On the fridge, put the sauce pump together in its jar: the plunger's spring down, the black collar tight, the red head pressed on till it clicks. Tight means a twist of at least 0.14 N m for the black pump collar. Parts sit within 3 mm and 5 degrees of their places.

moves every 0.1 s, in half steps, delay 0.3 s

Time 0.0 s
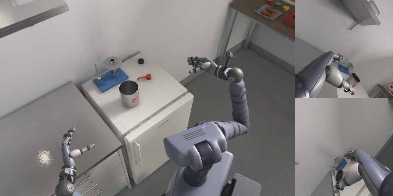C552 R549708461401516504507520598096t515488623i521606624m504606625r487607622l472604602e616768407 L421727370556514581579520442096t515512623i521394624m504394625r487393622l472396602e451786277

hold
Lm500502500
Li498500500m500519499r500511501l500502501
Li496500500m500544485r500542494l502524507
Li495500500m502555462r502564467l506554496
Lm502542456r503552448l507562468
Li498500500m502518468r502525456l504538454
Ll502512462
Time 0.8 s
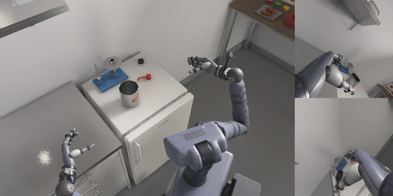C552 R549708461401516504507520598096t515488623i521606624m504606625r487607622l472604602e616768407 L421727370556514581579520442076t515512623i517395624m505447600r488449604l476436606e451786277

Lm500501494r500500495l500500484
Lm500501496r500499495l501500495
Rm500498500 Lr500500498
Ri498500500m500481499r500489501l500498501 Lm500500498r500500498
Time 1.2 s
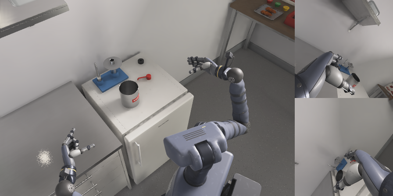C552 R549708461401516504507520598096t515488623i521606624m504606625r487607622l472604602e616768407 L421727370556514581579520442072t515512623i516395624m506456578r490461570l479461562e451786277

Ri496500500m500456485r500458494l502476507 Lr500500498l500500499
Ri495500500m502444462r502436467l506446496 Lr500499499
Rm502458456r503448447l507438468 Lr500499499
Ri498500500m502482468r502476456l504462454
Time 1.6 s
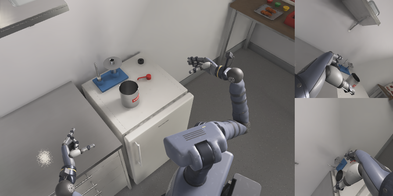C552 R549708461401516504507520598092t515488623i519606624m504585623r487591622l472598605e616768407 L421727370556514581579520442071t515512623i516395624m506457574r490461567l479461560e451786277

Rl502488462
Rm500499494l500500484
Rm500500496r500501495l501500494
R500496500r500500498l500500498 L500496500
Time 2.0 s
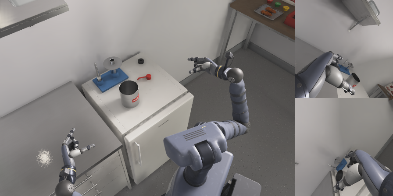C552 R549708461401516504507520598071t515488623i516605624m506544579r490540571l478539565e616768407 L421727370556514581579520442072t515512623i516395624m506456574r490460567l479461559e451786277

R500484500m500500498r500500498e500484500 L500484500e500484500
R500468500r500500498e500468497 L500468500e501468498
R501456498r500500498e500456500 L501454498e500456500
R501446498e501450508 L501448498e496452502
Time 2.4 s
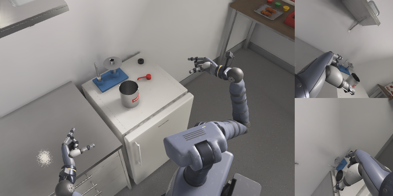C552 R549706461401516504507520598072t515488623i516605624m506544575r490540568l478539560e616767408 L421726370556514581579519442072t515512623i516395624m506456574r490460567l479461559e450784277

R500446500e501450508 L500448500e496452502
R497454500e500454503 L499454502e497454500
R500460500e500460497 L498458499e500458500
R501460498e500460497 L500458497e500458500
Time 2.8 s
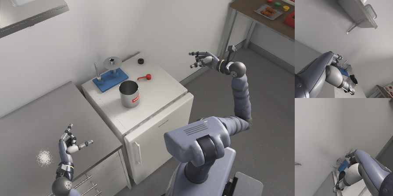C552 R549695461401516504507520598072t515488623i516605624m506544574r490540566l478539560e616757409 L421715370556514581579520442072t515512623i516395624m506456574r490460567l479461559e450774277

R501458498e500458500 L501458498e500458500
R500458500e500458500 L500460500e500460500
R500462500e500462497 L500462500e503460500
R500472500e499468489 L500470500e507464498
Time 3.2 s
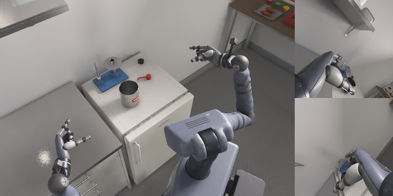C552 R549686461401516504507520598072t515488623i516605624m506544574r490540566l478539560e616748409 L421706370556514581579520442072t515512623i516395624m506456574r490460567l479461559e450765277

R500486500e499482492 Le507480498
hold
L500500500
hold
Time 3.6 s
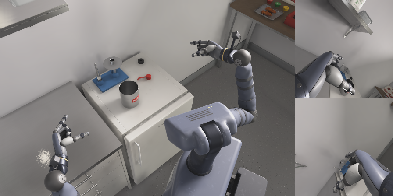C552 R549681461401516504507520598072t515488623i516605624m506544574r490540566l478539560e616741407 L421700370556514581579520442071t515512623i516395624m506456574r490460567l479461559e451758277

hold
hold
B500500496
B500500488
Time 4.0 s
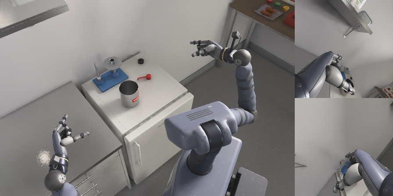C552 R549681461401516504507520598072t515488623i516605624m506544574r490540566l478539560e616741407 L421700370556514581579520442071t515512623i516395624m506456574r490460567l479461559e451759277

B500500477
L500500503 B500500466
R503500500 B500500456
L503498503 B500500448
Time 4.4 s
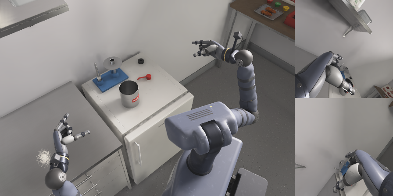C552 R555680461402516508512520597072t515488623i516605624m506544574r490540566l478539560e619741405 L424700375560514579576520439072t515512623i516395624m506456574r490460567l479461559e450759280

R503498500 B500500441
R503498500 B500500434
B500500428
L502500501 B500500423
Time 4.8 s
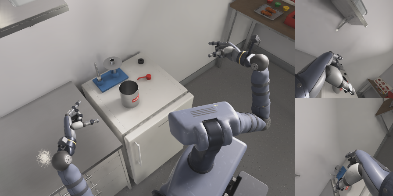C552 R576680458404516522525520595072t515488623i516605624m506544574r490540566l478539560e632741393 L434700392570514570567520429072t515512623i516395624m506456574r490460567l479461559e446758295

R501500498 B500500420
R501500498 B500500419
B500500419
B500500420
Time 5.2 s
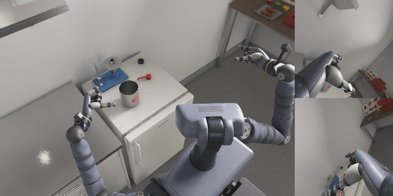C552 R608680448411516543545520587072t515488623i516605624m506544574r490540566l478539560e648741372 L455700415584514552550520415071t515512623i516395624m506456574r490460567l479461559e445758318

B500500422
B500500426
B500500431
B500500437
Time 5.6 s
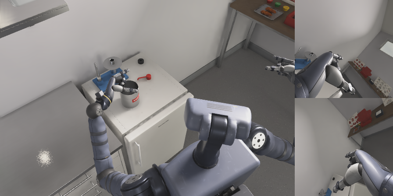C552 R641680427425516565567520572072t515488623i516605624m506544574r490540566l478539560e659741346 L485700436595514529526520405071t515512623i516395624m506456574r490460567l479461559e449758342

B500500444
B500500453
L496500499 B500500463
R496500502 B500500473
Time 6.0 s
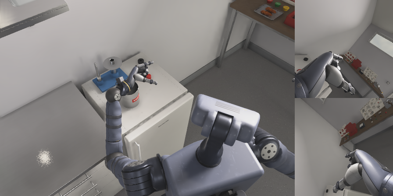C552 R659680410437516576577520560072t515488623i516605624m506544574r490540566l478539560e664741324 L506700444598514513510520402071t515512623i516395624m506456574r490460567l479461559e456758360

B500500483
R497498503 L496500499 B501500492
B507500494
B518500489
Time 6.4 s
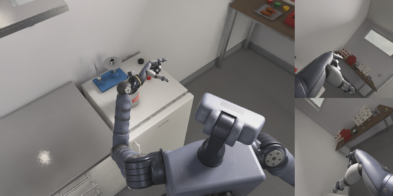C552 R667681400444516581582520553072t515488623i516605624m506544574r490540566l478539560e664741314 L517700447599514504501520402071t515512623i516395624m506456574r490460567l479461559e460758367

B532499480
R500504510 L501506511 B544499471
L503506513 B553498466
B559498462
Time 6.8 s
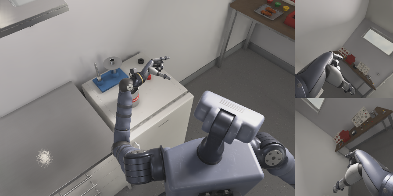C552 R669680401447516583584520550072t515488623i516605624m506544574r490540566l478539560e663741317 L521699454599514501498520402072t515512623i516395624m506456574r490460567l479461559e461759377

B563498459
L503498500 B563498459
B561498459
B555498463
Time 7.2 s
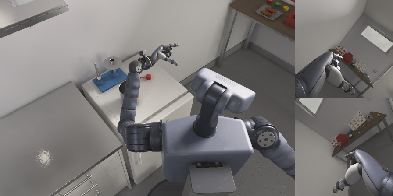C552 R676680413456516588589520541072t515488623i516605624m506544574r490540566l478539560e661741328 L535700481599514490487520403071t515512623i516395624m506456574r490460567l479461559e467759411

B547498469
B535499478
L498496490 B523499487
R496496492 L495496491
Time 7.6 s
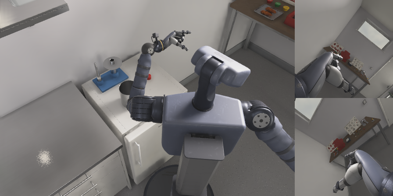C552 R684681423466517593593520530072t515488623i516605624m506544574r490540566l478539560e660741339 L552700506597514478476519405071t515512623i516395624m506456574r490460567l479461559e477758443

L493496492 B502500504
B499500513
B499500522
B500500532
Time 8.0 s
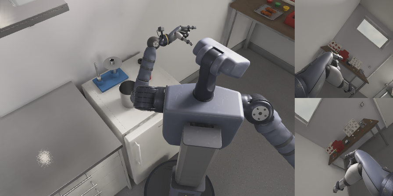C552 R686680425468516593594520529072t515488623i516605624m506544574r490540566l478539560e660741343 L555700511596514477474519405071t515512623i516395624m506456574r490460567l479461559e479758450

R499500507 L497502503 B500500541
B500500549
B500500556
L497498497 B500500563
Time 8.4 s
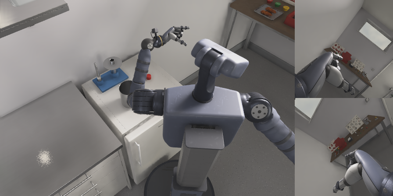C552 R680680440458516589590520538072t515488623i516605624m506544574r490540566l478539560e662741353 L540700511598514487485519403071t515512623i516395624m506456574r490460567l479461559e472758444

R497500500 B500500569
B500500574
R499500502 B500500578
L498500499 B500500580
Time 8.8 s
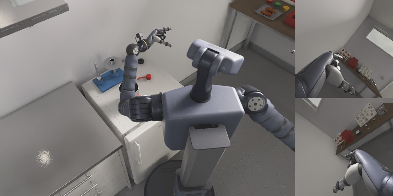C552 R667680461444516581583520553072t515488623i516605624m506544574r490540566l478539560e664741374 L517700508599514504501520402071t515512623i516395624m506456574r490460567l479461559e460758429

B500500582
B500500583
B500500583
B500500582
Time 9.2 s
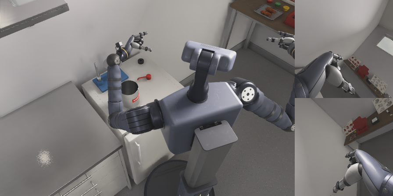C552 R643680487427516566568520571072t515488623i516605624m506544574r490540566l478539560e661741402 L486700497595514527524520405071t515512623i516395624m506456574r490460567l479461559e450758407

B500500579
B500500575
B500500570
B500500565
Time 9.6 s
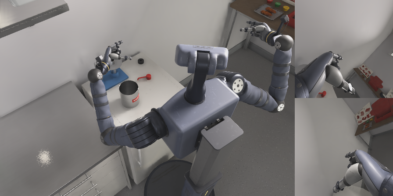C552 R612680507413516546549520585072t515488623i516605624m506544574r490540566l478539560e650741429 L458700479586514549546520413071t515512623i516395624m506456574r490460567l479461559e444758382

B500500558
B500500550
L502500501 B500500542
R503500500 B500500534
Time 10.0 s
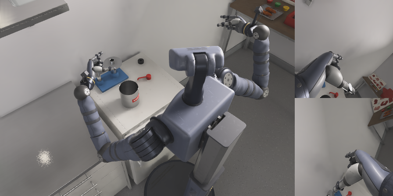C552 R585680517406516529531520593072t515488623i516605624m506544574r490540566l478539560e638741448 L439700460575514565562520424071t515512623i516395624m506456574r490460567l479461559e445758362

B500500525
R503500500 L502498501 B500500516
R504500498 L503498503
hold
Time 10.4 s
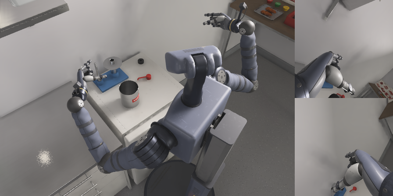C552 R570680520403516518521520596072t515488623i516605624m506544574r490540566l478539560e629741457 L431700448568514572570520431071t515512623i516395624m506456574r490460567l479461559e446759352

L502500501
hold
hold
hold
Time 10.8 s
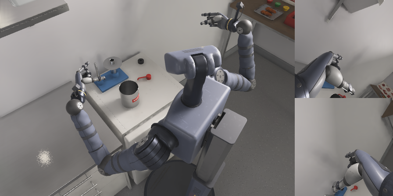C552 R569680520403516517520520596072t515488623i516605624m506544574r490540566l478539560e628741458 L430700447567514573571520432071t515512623i516395624m506456574r490460567l479461559e447758351

R493506505t500508501i500492501
R484516513t500512501i500489501
R470528522501498498500t500512501i500488501
R453542529501498496500t500512500
R436552535502496494500t500514501i500485501m500500499r500501499l501501499
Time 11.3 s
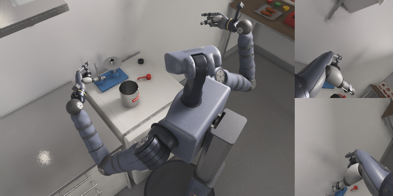C552 R568681521403516517520520596065t515492624i516600625m506544574r490540566l478539560e628742458 L430700447567514573570520432071t515512623i516395624m506456574r490460567l479461559e447758351

R424560537503496493500t500503500i500496500m501500500r500501500l501500500
R417562533503496493500t500512500i500489500m500500499r500500499
R414562531502496491500t500498499i500502499m500500501r500500501
R413560528503494490500e498488524
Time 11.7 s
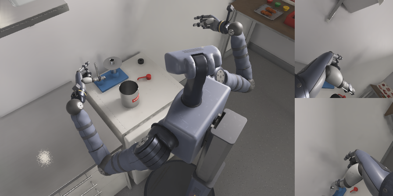C552 R557691528403519515518518597041t515508625i516586626m506544574r490540566l479539559e626744458 L430700447567514573570520432071t515512623i516395624m506456574r490460567l479461559e447758351

R413560525504494488500e496484530
R412560524504494488500e490484538
R410560523503494490500e485482544
R408558519503494490500e480480551
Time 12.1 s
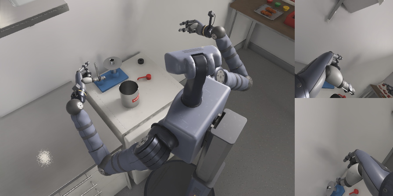C552 R538704534404526511515515598041t515508624i516585625m506544574r490540566l479539560e625742463 L430700447567514573571520432071t515512623i516395624m506456574r490460567l479461559e447758351

R408558516504492488500e475478557
R408556513504492488500e468476559
R408556513504494488500e461476561
R406554509504494488500
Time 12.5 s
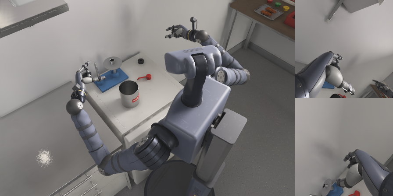C552 R519717538406533507511511599043t515507624i516586625m506544575r490540566l479539560e621738474 L430700447567514573571520432071t515512623i516395624m506456574r490460567l479461559e447759351

R404554508504494488500
R405552506504494488500
R405552503504494488500
R405552500504494488500
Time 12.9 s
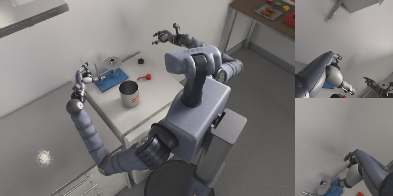C552 R499730540409541502506507600043t515507624i516586625m506544575r490540566l479539560e611734487 L430700447567514573571520432071t515512623i516395624m506456574r490460567l479461559e447759351

R403552496505494491500
R402550491505494491500
R400548487503494490500
R400546487502494491500
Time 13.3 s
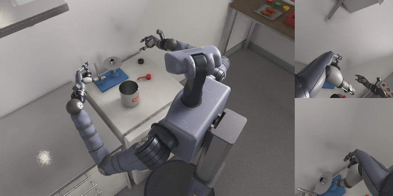C552 R479742541412548499501503600043t515507624i516586625m506544575r490540566l479539560e592741493 L430700447567514573571520432071t515512623i516395624m506456574r490460567l479461559e447758351

R403544484503496493500
R414538482502498494500
R429532484501498496500
R450522488
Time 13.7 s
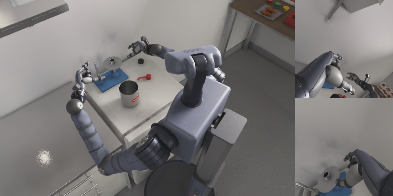C552 R455754537416554496496501600043t515507624i516586625m506544575r490540566l479539560e571749492 L430700447567514573571520432071t515512623i516395624m506456574r490460567l479461559e447758351

R471514492501500498500
R485506496
hold
hold
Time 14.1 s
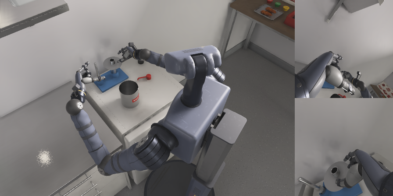C552 R443759535418556495495500600043t515507624i516586625m506544575r490540566l479539560e560752489 L430700447567514573571520432071t515512623i516395624m506456574r490460567l479461559e447758351

hold
R494504501t500506500i500493500
R486510499e490498500
R476516498t500506500
R471520497t500504500i499497500
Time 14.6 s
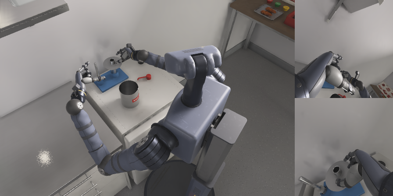C552 R443759535418556496495500600043t515507624i516586625m506544575r490540566l479539560e558752489 L430700447567514573570520432071t515512623i516395624m506456574r490460567l479461559e447758351

R473518499t500499500i499500500
R478516498t500505500i500494500m500500499r500500499l500500499
R483512499t500502500i500499500l500501500
R487508500t501508500i501493500l500501499
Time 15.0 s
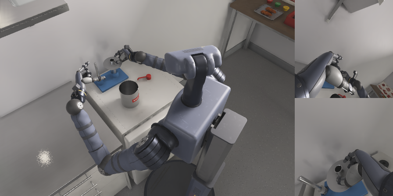C552 R438763534418556496495500600032t515514624i515579625m506544575r490540567l479539560e553752487 L430700447567514573570520432071t515512623i516395624m506456574r490460567l479461559e447758351

Rt500500501i500502500l500500501
Rt500499500m500500501
hold
Rt500509500i500491500
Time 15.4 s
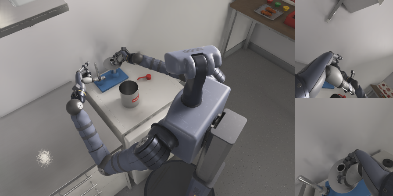C552 R434765534418556496495500600025t515518624i515574625m506544574r490540566l479539559e550753486 L430700447567514573570520432071t515512623i516395624m506456574r490460567l479461559e447758351

Rt500512500i500489500
Rt500511500i500489500
Rt500504499i500496499m500500499l500500499
Rt501511497i502488497m500500497r500500498l501500498
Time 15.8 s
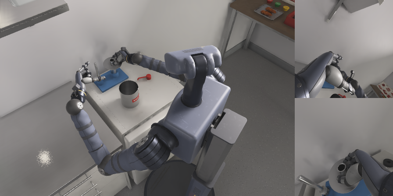C552 R434765534418556496495500600023t515520624i515573625m506544575r490540566l479539560e550753486 L430700447567514573570520432071t515512623i516395624m506456574r490460567l479461559e447758351

Rt502520494i503481494r500500497l501500497
Rt502521494i503480494m500500497r500500497
Rt502522493i503479493m500500497r500500497l501500497
Rm500500497r500500497
Rm500500497l501501498
